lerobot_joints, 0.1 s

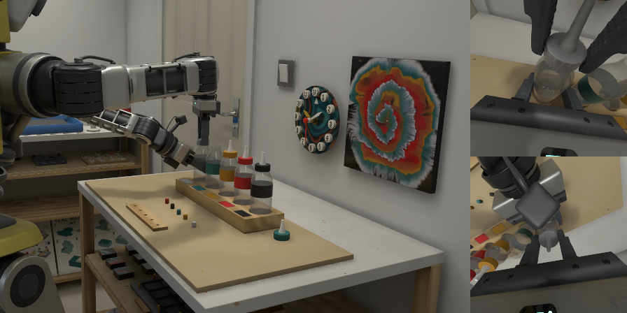R joints 94 19 -93 51 -86 91 79, 591 -159 166, 0 0 -100, 73 69 0, 36. L joints 78 -2 -103 65 31 -36 68, 593 -160 81, 67 -48 -57, -58 -82 0, 49. Torso joints 436. Base. Camera -697 -956 448, 86 46 -21, 48 -88 3
{"right_j1.pos": 94.0, "right_j2.pos": 18.6, "right_j3.pos": -93.3, "right_j4.pos": 51.3, "right_j5.pos": -85.6, "right_j6.pos": 90.6, "right_j7.pos": 79.2, "right_grip.pos": 32, "left_j1.pos": 77.8, "left_j2.pos": -2.3, "left_j3.pos": -103.1, "left_j4.pos": 65.1, "left_j5.pos": 31.1, "left_j6.pos": -35.7, "left_j7.pos": 68.3, "left_grip.pos": 45, "t1.pos": 435.8, "forward.pos": 0.0, "left.pos": 0.0, "turn_left.pos": 0.0}

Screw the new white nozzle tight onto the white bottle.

{"right_j1.pos": 94.0, "right_j2.pos": 18.5, "right_j3.pos": -93.5, "right_j4.pos": 50.9, "right_j5.pos": -85.1, "right_j6.pos": 90.6, "right_j7.pos": 106.8, "right_grip.pos": 23, "left_j1.pos": 77.7, "left_j2.pos": -2.7, "left_j3.pos": -103.2, "left_j4.pos": 64.4, "left_j5.pos": 31.5, "left_j6.pos": -35.5, "left_j7.pos": 68.2, "left_grip.pos": 38, "t1.pos": 435.5, "forward.pos": 0.0, "left.pos": 0.0, "turn_left.pos": 0.0}
